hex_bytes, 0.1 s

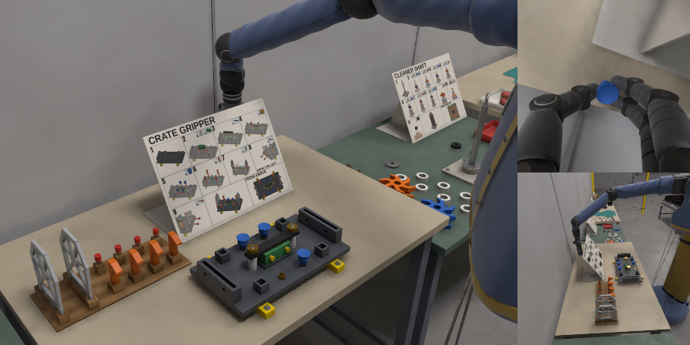R -76 860 1628, -1 100 -1, -54 -1 -84, 12, tips 0 -17 175, 15 19 178, -15 17 177. Base. Camera 919, 1 50 86, 100 -1 0

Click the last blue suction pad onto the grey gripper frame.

800800800800800800FFF800800800800800800800800800800800800
